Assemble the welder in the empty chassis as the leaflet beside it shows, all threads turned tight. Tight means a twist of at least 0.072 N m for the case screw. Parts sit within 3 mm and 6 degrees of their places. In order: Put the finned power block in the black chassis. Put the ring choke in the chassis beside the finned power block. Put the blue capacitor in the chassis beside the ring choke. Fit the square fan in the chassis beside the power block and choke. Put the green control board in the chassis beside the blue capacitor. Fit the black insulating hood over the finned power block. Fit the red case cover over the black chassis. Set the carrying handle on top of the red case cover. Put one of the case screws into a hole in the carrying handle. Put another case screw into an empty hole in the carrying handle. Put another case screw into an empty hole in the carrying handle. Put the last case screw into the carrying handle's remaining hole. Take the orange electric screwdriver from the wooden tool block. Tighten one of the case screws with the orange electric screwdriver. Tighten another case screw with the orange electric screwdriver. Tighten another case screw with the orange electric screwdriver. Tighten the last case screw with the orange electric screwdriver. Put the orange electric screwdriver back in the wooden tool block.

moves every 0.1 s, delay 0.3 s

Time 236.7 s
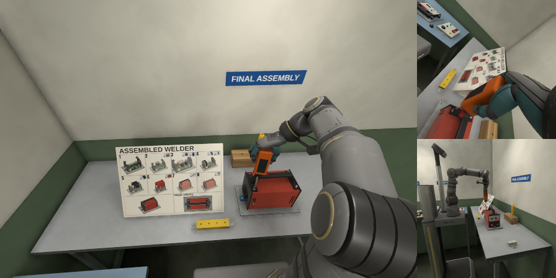C539 R546602352501600501402501522036t513516604i518565605m503565606e546549276

Rt510529491m500484496
hold
Rt513529491i498485497
hold
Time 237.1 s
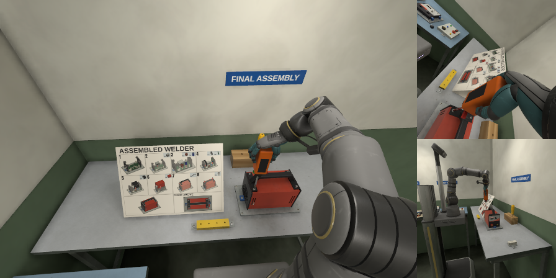C539 R546602352500600501402500521036t508517604i519564605m504567606e546549276

R501500501501500499500t514529490
R501499501501494498500
R502498502500490498500
R501497502500488498500t514529490i497485496
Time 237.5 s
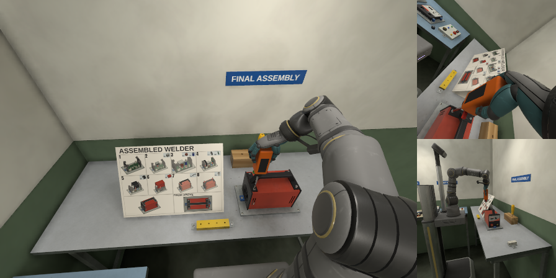C540 R546602352500600500402500519036t508517604i519564605m505567606e546549276

R501495501500489499500
R501493500500489499500
R501491500500491500500
R501489500
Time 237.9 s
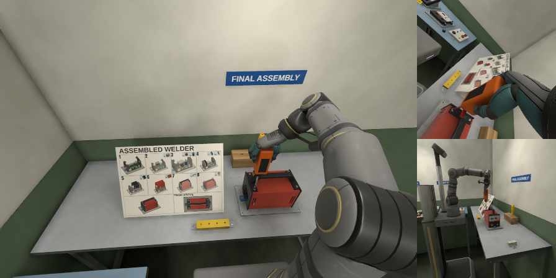C540 R547601352502600501400502506036t513516604i518565605m504566606e549550278

R502486499t500529491i500485497m500486496
R505482499
R512479499500504500500
R522487501500508500500
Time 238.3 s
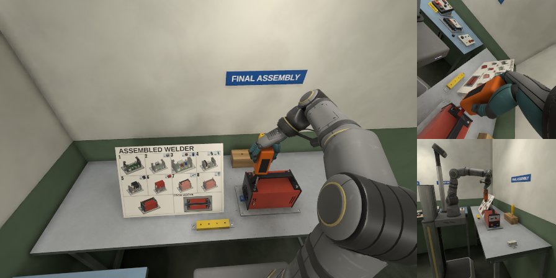C540 R546603348502600501400502496036t517516604i517565605m504565606e550552277

R532491503500512500500
R542492503500516500500
R549496503500519500500
R553500503500521500500
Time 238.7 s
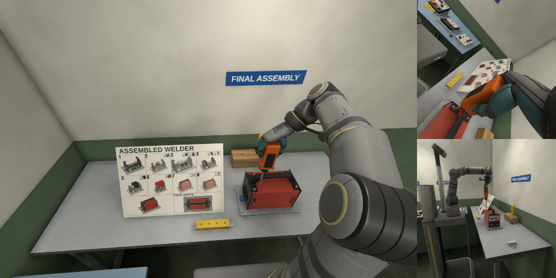C540 R550595352502600501400502500036t516516605i517565605m503564606e552551281

R553503502500521500500
R552504501500521500500
R547505501500518500500
R540505501500514500500
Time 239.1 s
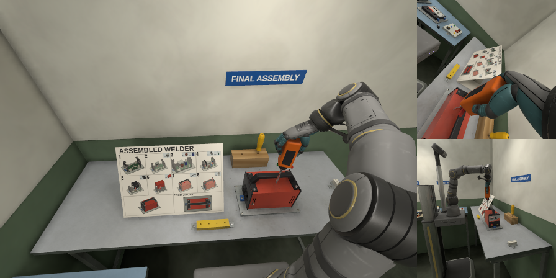C540 R568594353502600501403502524036t516516605i517565605m503564606e556552281

R530506501500510499500
R519506501
R510505501
hold
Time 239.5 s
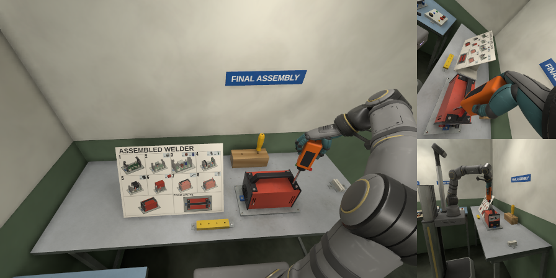C540 R585596353502600500410501544036t516516605i517565605m503564606e562554282

R501501500
hold
hold
hold
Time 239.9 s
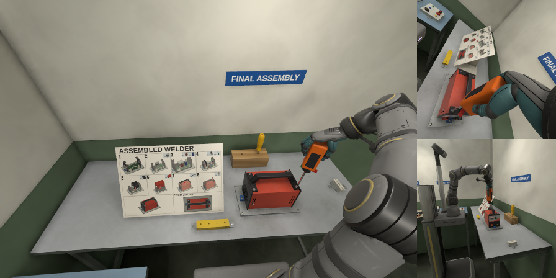C540 R588598354503600500412502547036t516516605i517565605m503564606e564555283

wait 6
R500500501501499501500
R500501502t502529490
R500503502
R499503502500499500500
R499503501
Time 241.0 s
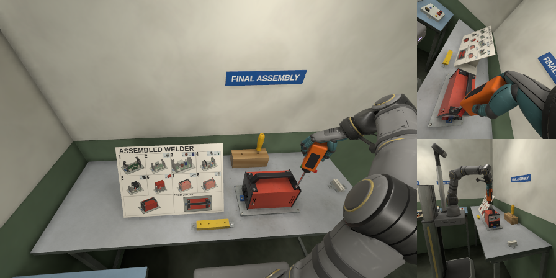C540 R588598354502600501411502546036t516516605i517565605m503564606e564555282

R500502501500499500500
hold
hold
R499499500
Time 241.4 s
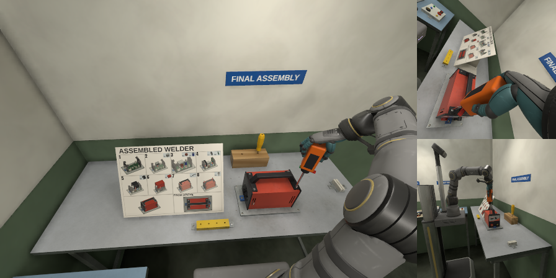C540 R588600354502600501411501545035t516516605i517565605m503564606e564555283

hold
hold
hold
hold
hold
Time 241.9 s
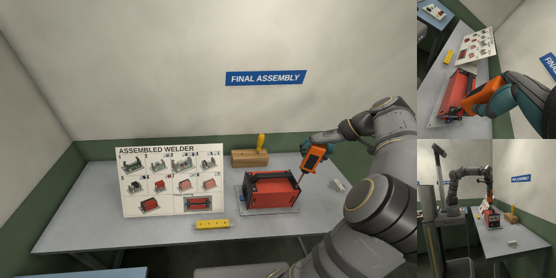C540 R588600354502600501411501545035t516516605i517565605m503564606e565556283

hold
R500500500
R500503500
R500505500
R500506501
R500508501
R500507501
R501506501500501500500
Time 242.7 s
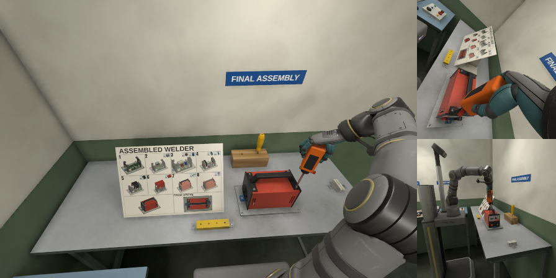C540 R588601354502600501411501545035t516516605i517565605m503564606e564555283

R501505502
hold
hold
R501505501499501501500
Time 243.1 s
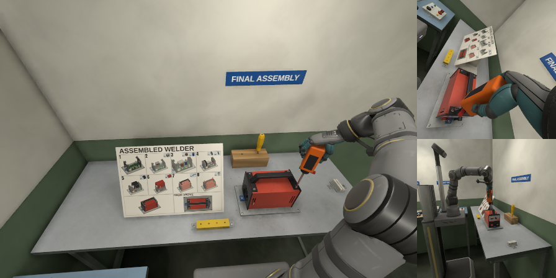C539 R588601354502600501411501545035t516516605i517565605m503564606e564555283

hold
R501505501
hold
hold
